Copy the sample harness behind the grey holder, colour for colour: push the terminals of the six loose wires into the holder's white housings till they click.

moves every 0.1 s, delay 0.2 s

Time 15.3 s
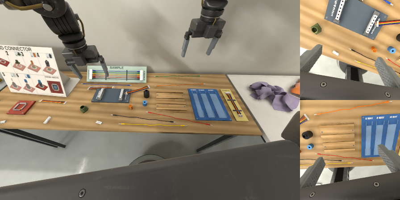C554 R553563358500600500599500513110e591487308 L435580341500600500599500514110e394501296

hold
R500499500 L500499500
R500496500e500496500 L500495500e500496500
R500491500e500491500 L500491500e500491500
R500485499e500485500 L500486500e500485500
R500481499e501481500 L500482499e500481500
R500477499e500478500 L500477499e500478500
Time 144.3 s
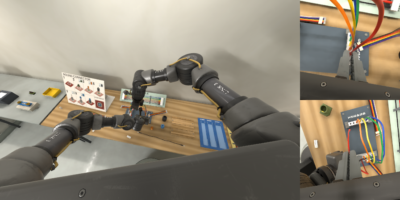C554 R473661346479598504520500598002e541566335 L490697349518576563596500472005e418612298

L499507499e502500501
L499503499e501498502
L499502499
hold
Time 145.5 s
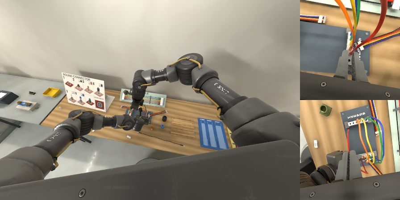C554 R473661346479598504520500598002e541565335 L489697348517577562596501472015e418611298

L501495500
hold
L500500500500500500485
L500500500
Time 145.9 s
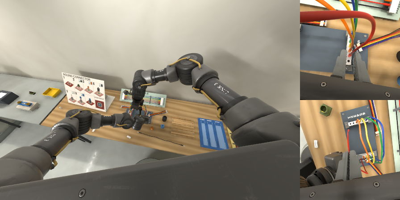C554 R473661346479598504520500598002e542565335 L490694348517577562596501472015e417610298

hold
hold
hold
hold
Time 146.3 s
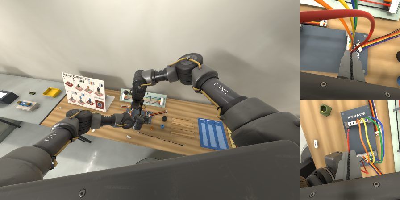C554 R473661346479598504520500598002e541565335 L490694348517577562596501472002e416610298

L500504499
L500507499
L499511498
L499514498
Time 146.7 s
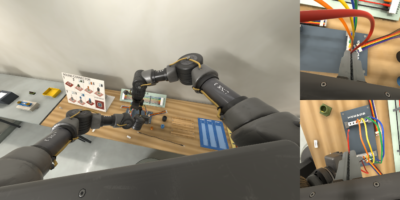C554 R473661346479598504520500598002e541566335 L490694349517576563596501472002e417610298

L499514498
hold
L499507500
L499503500
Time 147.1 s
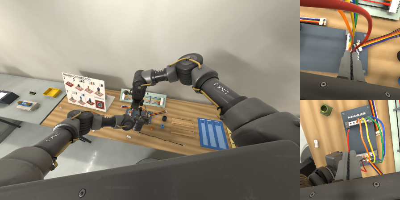C554 R473661346479598505520500598002e541566336 L490695349518575563596501472002e417611298

L499502500
Le501498502
hold
hold
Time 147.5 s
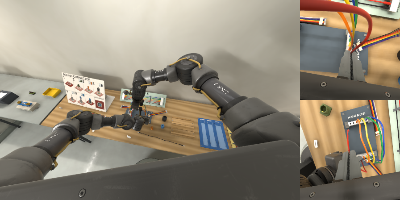C554 R473661346479598504520500598002e541565335 L490695348518576562596501472002e417611298

hold
L500500500500500500500
hold
hold
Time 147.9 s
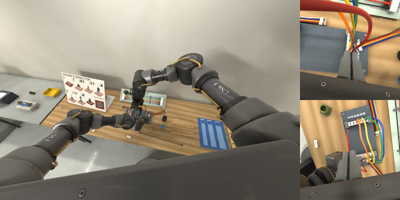C554 R473661346479598504520500598002e541565335 L490695348518576562596501472002e417610298

hold
L500500500
hold
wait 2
L500500500500500500518
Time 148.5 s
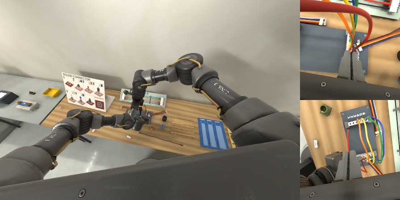C554 R473661346479598504520500598002e541565335 L490695348518576562596501472002e417610298

hold
hold
hold
L500499498
L498498492
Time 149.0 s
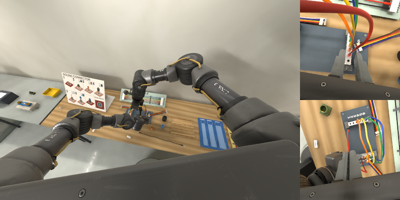C554 R473661346479598504520500598002e541565335 L490695348518576562596501472020e417610298

L493495485500500501500
L483491479500500503500
L471489478501500505513e473492498
L459492486501500507500e470488499
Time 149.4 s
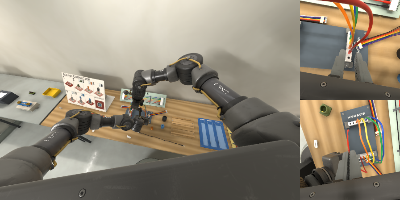C554 R473661346479598504520500598002e541565335 L489694345517576562596501472020e415610298

L451497497502500508500e470485500
L448502506501500508500e472486499
L451503510501500508500e476486499
L464503512501500505500
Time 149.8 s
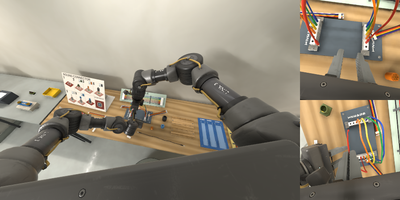C554 R473661346479598504520500598002e542565335 L472691340510577564595511472033e401605297

L477501511501500503500
L490501507
hold
hold
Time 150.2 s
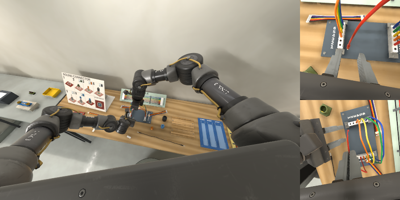C554 R473661346479598504520500598002e542565335 L459692344505576564595517472033e397601297

hold
hold
L501500500500500500489
L502500502500500499500
L503501505500500498500
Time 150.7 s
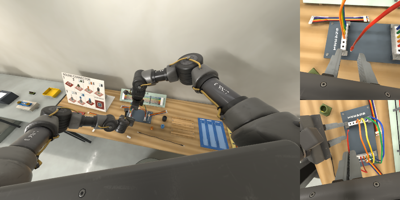C554 R473661346479598504520500598002e542565335 L459692345505576564594517472033e397602297

L503501507500500497500
L503501507500499497500
L502501504
hold
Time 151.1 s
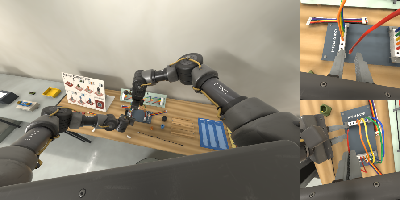C554 R473661346479598504520500598002e541565335 L460692347507576564595514472022e397602297

hold
L500500500500500500478
hold
hold
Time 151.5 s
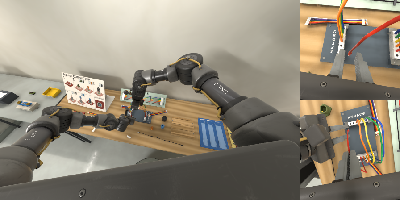C554 R473661346479598504520500598002e541565335 L460693347507576564595514473008e397602297

hold
R500501501
R499503504 L498499503500500498500
R497506508 L495499506499501496500
R494510513 L491499512498501494500
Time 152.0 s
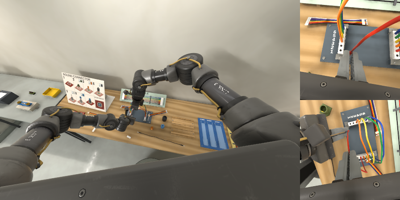C554 R473661346479598504520500598002e541565335 L460693347508576564595513473005e397602297

R491514516 L490500514498500492500
R491513516 L491500513498500492500e491494499
R494509512 L493500510499500494500e494494500
R498505507 L496499506
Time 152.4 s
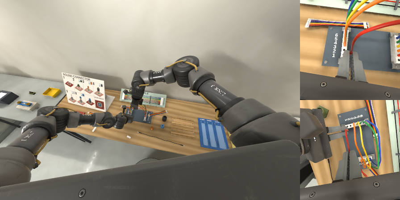C554 R471665352480598504520500598002e536569333 L457693352514577563596504472005e393600296

hold
R500500500
hold
hold
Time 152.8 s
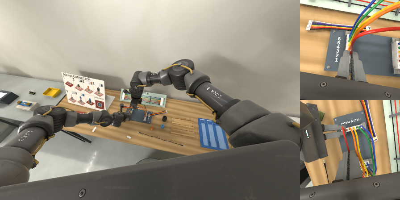C554 R469667354479598504520500598002e535570332 L455693354517576562596501472005e392599296

hold
L500502500
L500504501
L500505501
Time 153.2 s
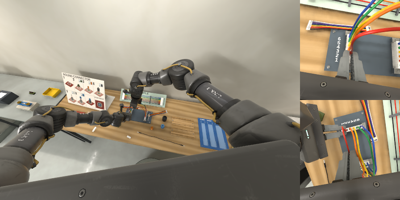C554 R469667354479598504520500598002e535570332 L456693354517576562596501472005e393599296

L500504502
L500504501
L500503500
L501502499
